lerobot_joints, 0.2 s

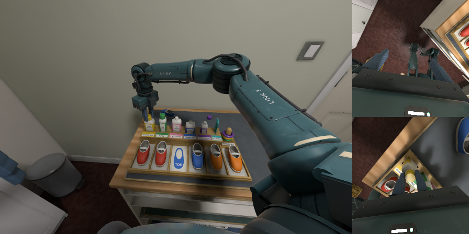R joints 106 18 -111 65 -70 81 13, 578 -114 133, 3 1 -100, 51 -86 1, 26. L joints 119 61 -88 123 117 -105 66, 330 237 252, 0 0 -100, 0 -100 0, 110. Torso joints 329. Base. Camera 109 -37 463, 73 -35 -59, -43 -90 0
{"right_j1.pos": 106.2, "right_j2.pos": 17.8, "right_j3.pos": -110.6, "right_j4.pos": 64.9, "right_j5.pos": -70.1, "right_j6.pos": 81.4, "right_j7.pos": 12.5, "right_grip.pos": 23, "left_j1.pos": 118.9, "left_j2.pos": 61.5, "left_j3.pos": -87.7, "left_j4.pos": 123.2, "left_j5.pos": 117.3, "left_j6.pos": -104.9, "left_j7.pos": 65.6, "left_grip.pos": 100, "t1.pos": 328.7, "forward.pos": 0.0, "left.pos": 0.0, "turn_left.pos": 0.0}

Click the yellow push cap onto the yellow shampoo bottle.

{"right_j1.pos": 105.6, "right_j2.pos": 17.3, "right_j3.pos": -110.6, "right_j4.pos": 63.8, "right_j5.pos": -69.9, "right_j6.pos": 82.0, "right_j7.pos": 11.5, "right_grip.pos": 0, "left_j1.pos": 118.8, "left_j2.pos": 61.5, "left_j3.pos": -87.8, "left_j4.pos": 123.2, "left_j5.pos": 117.3, "left_j6.pos": -104.8, "left_j7.pos": 65.7, "left_grip.pos": 100, "t1.pos": 328.8, "forward.pos": -0.1, "left.pos": -0.1, "turn_left.pos": 0.0}
